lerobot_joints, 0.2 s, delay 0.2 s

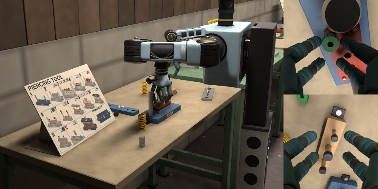R joints 81 82 -88 107 -93 83 18, 423 -399 119, 0 0 -100, -99 -13 0, 38, tips 19 -27 131, 19 27 131, -19 27 131, -19 -27 131. L joints 90 13 -104 108 -95 77 68, 343 -27 86, 0 1 -100, 88 -47 0, 26, tips 19 21 131, 19 -21 131, -19 -17 130, -19 17 130. Torso joints 740. Base. Camera -236 1608 665, 37 -88 -30, -92 -38 -1
{"right_j1.pos": 80.8, "right_j2.pos": 81.9, "right_j3.pos": -88.3, "right_j4.pos": 107.3, "right_j5.pos": -93.3, "right_j6.pos": 83.1, "right_j7.pos": 18.0, "right_grip.pos": 34, "right_thumb_x.pos": 18.6, "right_thumb_y.pos": -27.3, "right_thumb_z.pos": 130.9, "right_index_x.pos": 18.6, "right_index_y.pos": 27.0, "right_index_z.pos": 130.9, "right_middle_x.pos": -18.6, "right_middle_y.pos": 27.0, "right_middle_z.pos": 131.0, "right_ring_x.pos": -18.6, "right_ring_y.pos": -27.0, "right_ring_z.pos": 130.8, "left_j1.pos": 89.9, "left_j2.pos": 12.9, "left_j3.pos": -104.2, "left_j4.pos": 108.4, "left_j5.pos": -94.8, "left_j6.pos": 76.8, "left_j7.pos": 68.0, "left_grip.pos": 23, "left_thumb_x.pos": 18.7, "left_thumb_y.pos": 21.0, "left_thumb_z.pos": 130.9, "left_index_x.pos": 18.6, "left_index_y.pos": -20.9, "left_index_z.pos": 130.9, "left_middle_x.pos": -18.6, "left_middle_y.pos": -16.6, "left_middle_z.pos": 129.7, "left_ring_x.pos": -18.6, "left_ring_y.pos": 16.7, "left_ring_z.pos": 129.6, "t1.pos": 739.7, "forward.pos": 0.0, "left.pos": 0.0, "turn_left.pos": 0.0}

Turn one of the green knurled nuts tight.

{"right_j1.pos": 80.7, "right_j2.pos": 81.9, "right_j3.pos": -88.4, "right_j4.pos": 107.3, "right_j5.pos": -93.4, "right_j6.pos": 83.0, "right_j7.pos": 18.0, "right_grip.pos": 35, "right_thumb_x.pos": 18.6, "right_thumb_y.pos": -27.5, "right_thumb_z.pos": 130.9, "right_index_x.pos": 18.6, "right_index_y.pos": 27.3, "right_index_z.pos": 131.0, "right_middle_x.pos": -18.6, "right_middle_y.pos": 27.3, "right_middle_z.pos": 131.1, "right_ring_x.pos": -18.6, "right_ring_y.pos": -27.3, "right_ring_z.pos": 130.9, "left_j1.pos": 88.8, "left_j2.pos": 12.5, "left_j3.pos": -103.2, "left_j4.pos": 104.9, "left_j5.pos": -94.8, "left_j6.pos": 77.9, "left_j7.pos": 117.3, "left_grip.pos": 15, "left_thumb_x.pos": 18.7, "left_thumb_y.pos": 16.0, "left_thumb_z.pos": 129.9, "left_index_x.pos": 18.6, "left_index_y.pos": -14.2, "left_index_z.pos": 129.4, "left_middle_x.pos": -18.6, "left_middle_y.pos": -13.7, "left_middle_z.pos": 129.8, "left_ring_x.pos": -18.6, "left_ring_y.pos": 13.8, "left_ring_z.pos": 129.8, "t1.pos": 740.7, "forward.pos": 0.1, "left.pos": 0.1, "turn_left.pos": 0.0}
